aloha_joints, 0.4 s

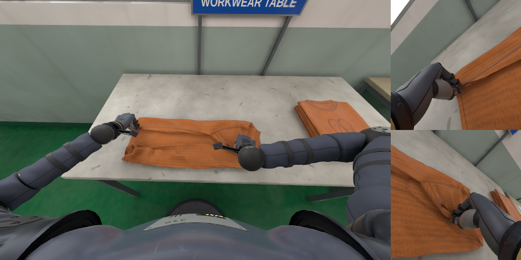R joints 68 50 -108 138 16 -97 115, 395 -189 40, 9 -3 -100, 94 -33 9, 0, tips 14 40 125, 21 52 126, 3 49 125, -13 48 122, -28 49 110. L joints 13 61 -35 114 17 -45 53, 533 314 32, 28 -1 -96, -96 5 -28, 0, tips 15 -38 125, 23 -51 126, 4 -50 127, -13 -48 122, -28 -49 109. Torso joints 687. Base. Head 0 55. Camera 122 1 587, 57 0 -82, 0 -100 0
[0.230, 1.072, -0.605, 1.985, 0.295, -0.779, 0.918, 0.00, 0.015, -0.038, 0.125, 0.023, -0.051, 0.126, 0.004, -0.050, 0.127, -0.013, -0.048, 0.122, -0.028, -0.049, 0.109, 1.186, 0.870, -1.880, 2.404, 0.272, -1.690, 2.008, 0.00, 0.014, 0.040, 0.125, 0.021, 0.052, 0.126, 0.003, 0.049, 0.125, -0.013, 0.048, 0.122, -0.028, 0.049, 0.110, 0.687, 0.000, 0.000, 0.000, 0.001, 0.961]

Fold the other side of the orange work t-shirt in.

[0.335, 1.084, -0.663, 1.971, 0.495, -0.893, 0.811, 0.50, 0.015, -0.015, 0.125, 0.021, -0.078, 0.126, 0.004, -0.078, 0.126, -0.013, -0.078, 0.123, -0.029, -0.077, 0.110, 1.187, 0.884, -1.859, 2.407, 0.342, -1.664, 1.989, 0.51, 0.015, 0.016, 0.124, 0.021, 0.079, 0.125, 0.003, 0.077, 0.125, -0.012, 0.079, 0.122, -0.028, 0.079, 0.110, 0.687, 0.000, 0.000, 0.000, -0.001, 0.960]
